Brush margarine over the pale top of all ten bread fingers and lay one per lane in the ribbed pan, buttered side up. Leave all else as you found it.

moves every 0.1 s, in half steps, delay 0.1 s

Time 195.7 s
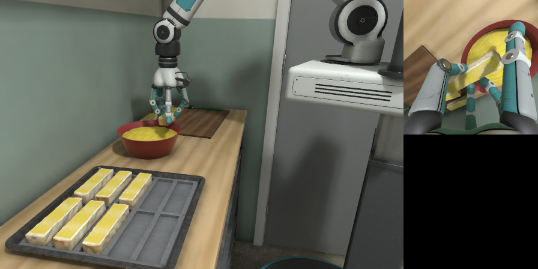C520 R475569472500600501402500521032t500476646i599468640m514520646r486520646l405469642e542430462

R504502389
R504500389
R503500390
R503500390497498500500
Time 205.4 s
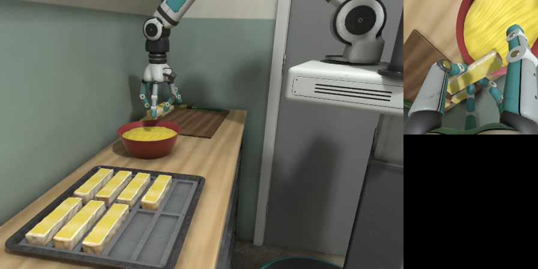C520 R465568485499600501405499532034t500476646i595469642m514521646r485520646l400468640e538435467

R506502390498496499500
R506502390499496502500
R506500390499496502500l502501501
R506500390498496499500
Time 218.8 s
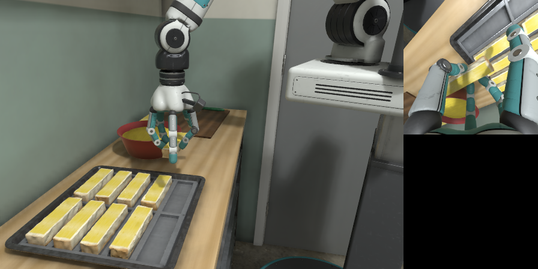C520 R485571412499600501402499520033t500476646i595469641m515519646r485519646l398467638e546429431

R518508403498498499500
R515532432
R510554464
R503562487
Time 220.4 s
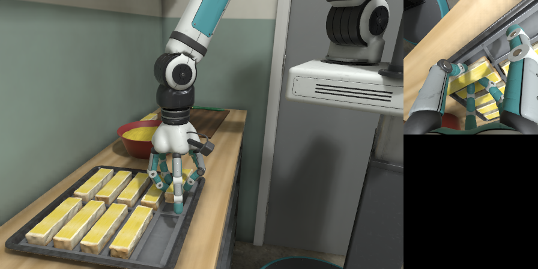C520 R488586394500600500402500519032t500476646i595469641m514520646r486520646l398467638e540439420

R502512501
R502526501
R502528501
R502522501t500503499m499497499r501498499
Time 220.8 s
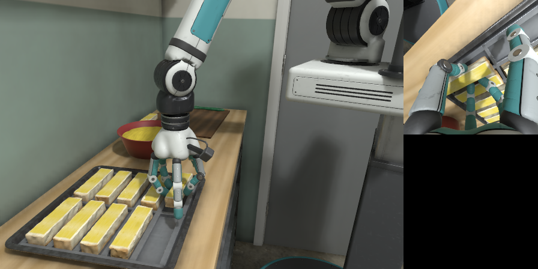C520 R488591394500600500402500519032t500476646i595469641m514520646r486519646l398467638e538442419

R502514501t500501500m500499500r500499500
R502506501t500499500m500501500r500501500l499500500
Rm500501500r499501500
Rm501501500
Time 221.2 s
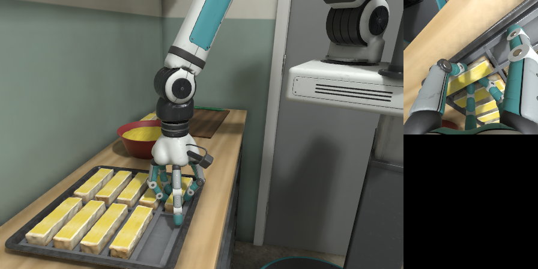C520 R488592394500600500402500519034t500475646i595469641m514520646r486520646l398467638e537443419

Rt500499500m501501500r499501500l500500501
Rt500497500m502503500r498503500l501500501
Rt500494499i506498497m505506500r496505500l497499498
Rt500495500i510497494m505507501l494498495
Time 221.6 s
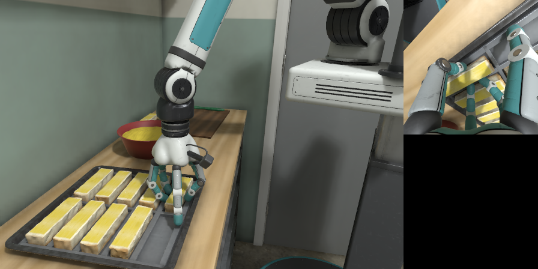C520 R488592394500600500402500519039t500471646i597468641m516522645r484522646l397467638e537443419

Ri511497493m505507501r497504501l492497493
R500496500i510497492m505507502r498504502l493498494
R500472500i508497494r498503501l493498494
R502444501i505498495l496499497
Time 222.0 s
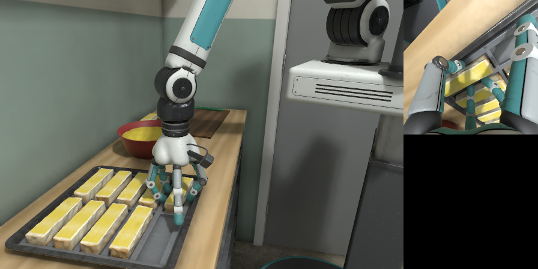C520 R488590394500600500402500519050t500468646i609464632m521528647r481526647l390465632e538442419

R501418506i503499497m499500500r499500500l497499497
R500408513t500499500m498498500
R492426540500500503500
R486458569t500499500
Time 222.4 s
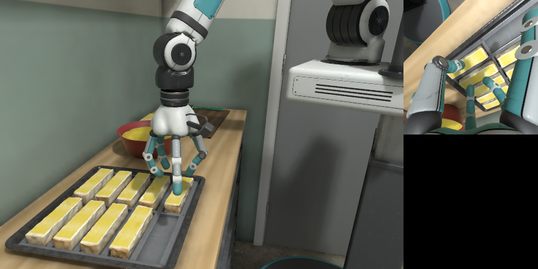C520 R487573398499600500402499519050t500468646i612463629m520528647r480527647l388464630e546431425

R478482591500500503500
R475494602502500504500
R475498604
R475500604502500504500
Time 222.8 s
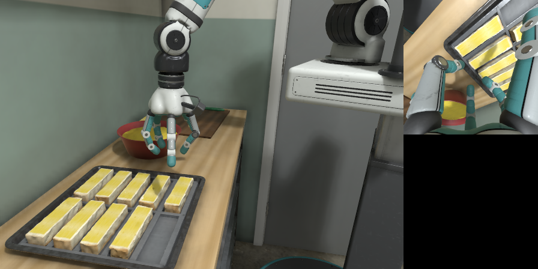C520 R481571419497600500402497519050t500467646i612463629m520527647r480527647l387464629e545429436

R475500604503502505500
R475498604503502505500
R475498604
R475498604502500504500
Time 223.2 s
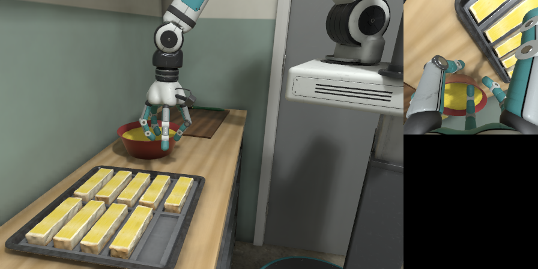C520 R475571441494600501402494519050t500467646i612463629m520527647r480527647l387464629e542429446

R475498604502502504500
R477498603502502504500
R477498603503500505500
R477498606503500505500
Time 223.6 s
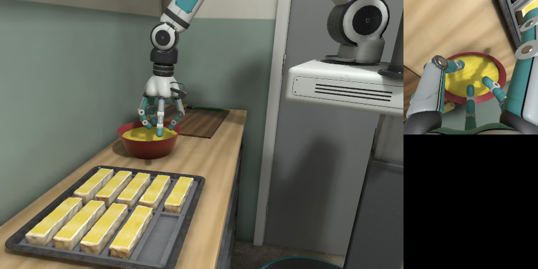C520 R468571467491600502402490520050t500467646i612463629m520527647r480527647l387464629e540431457

R477500606502502504500
R475500604501502506500
R477498603
R477498603502500504500
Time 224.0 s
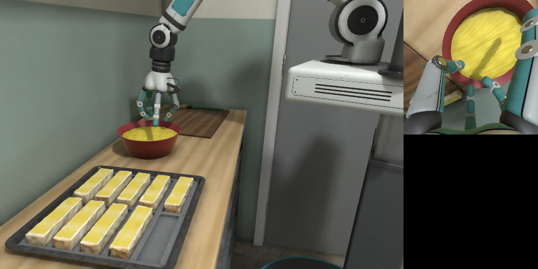C520 R463572487488599502403488520050t500467646i612463629m520527647r480527647l387464629e538435468

R475498604503500505500
R475498604503502505500
R477498603502502504500
R477498603502500504500
